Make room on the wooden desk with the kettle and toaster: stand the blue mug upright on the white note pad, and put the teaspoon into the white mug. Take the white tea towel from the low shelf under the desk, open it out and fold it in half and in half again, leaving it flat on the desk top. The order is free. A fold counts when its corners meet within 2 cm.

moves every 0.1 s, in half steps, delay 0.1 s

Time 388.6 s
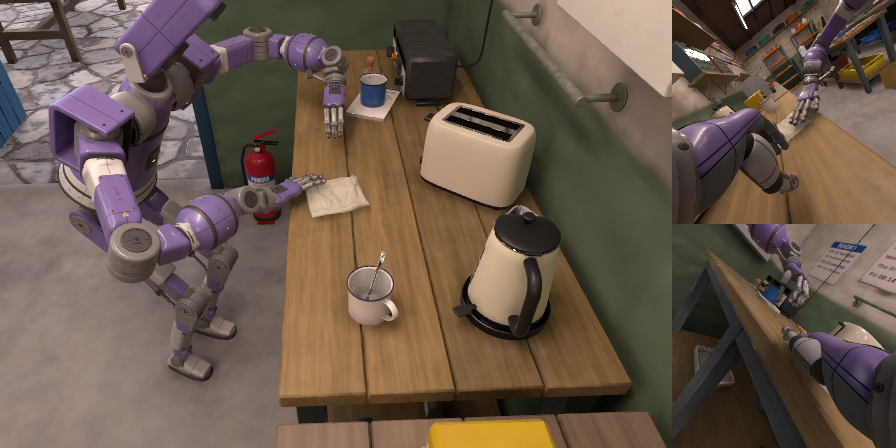C542 R468719512534590526560458568030t555604574i527644597m504654601r482645597e395673423 L492693570500594466501534594040t515481625i521426625m504425625r488425621e433656648

R500512500
R500510500
R500506500
hold
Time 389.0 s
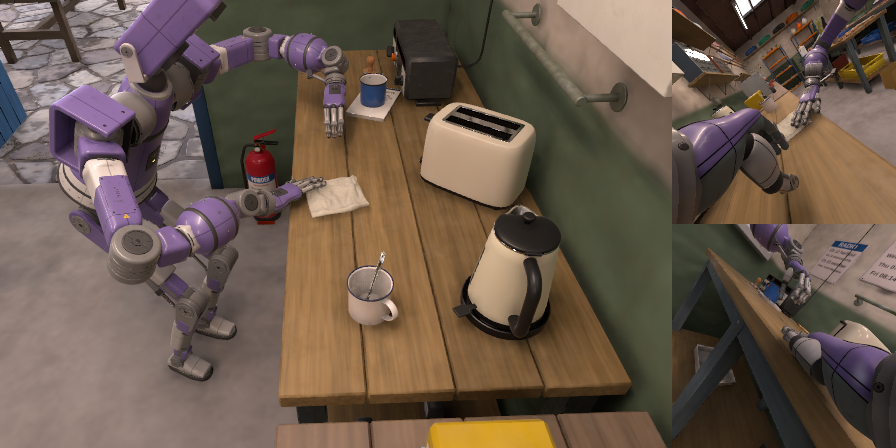C542 R468722512534590526560458568030t555604574i527644597m504654601r482645597e394675424 L492693570500594466501534594040t515481625i521426625m504425625r488425621e433656648

hold
hold
R500496500
R500492500
R500486500
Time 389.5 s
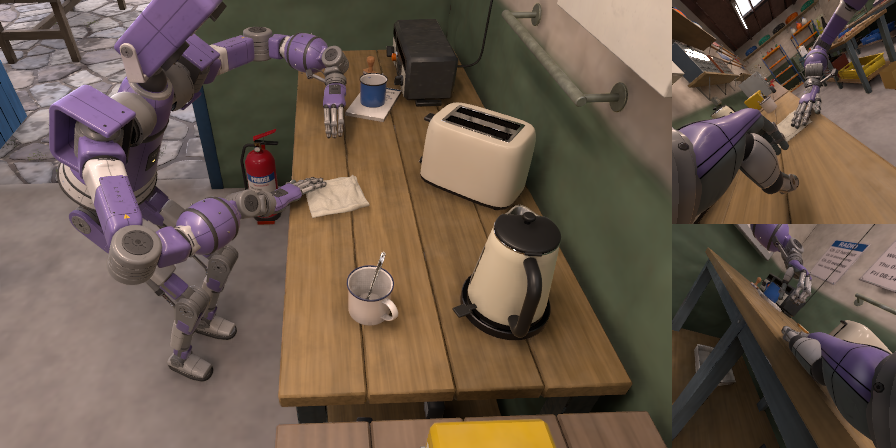C542 R468721512534590526560458568030t555604574i527644597m504654601r482645597e395674423 L492693570500594466501534594040t515481625i521426625m504425625r488425621e433656648

R500482500
R500478500
R500472500500500502500
R500462500500498506500
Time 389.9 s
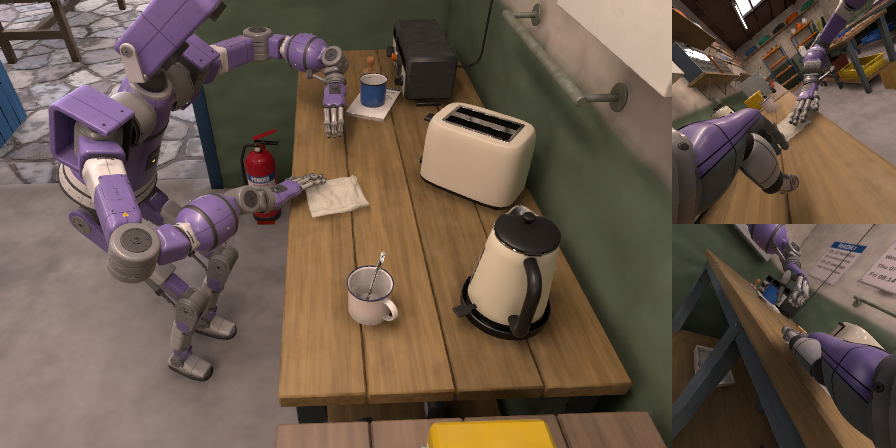C542 R468717512534590526560458568030t555604574i527644597m504654601r482645597e395671423 L492693570500594466501534594040t515481625i521426625m504425625r488425621e433656648

R500452500497498510500
R502446500497498512500
R502444502499498512500e520432498
R502454500499498510500
